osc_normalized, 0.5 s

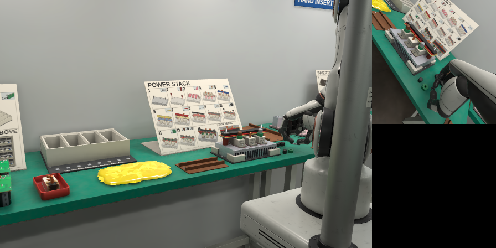R 498 -347 29, 1 1 -100, 92 39 2, 0, tips 24 51 155, 25 82 157, 9 63 92, -14 59 82, -31 58 74. Base. Camera -399 670 398, 85 -48 -22, -49 -87 2

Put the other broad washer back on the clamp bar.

[0.134, 0.202, 0.530, 0.006, -0.002, 0.090, 1.00, -0.001, 0.006, -0.001, 0.000, -0.006, 0.000, 0.000, -0.008, 0.018, 0.000, -0.010, 0.015, 0.004, -0.003, 0.011, 0.000, 0.000, 0.000]
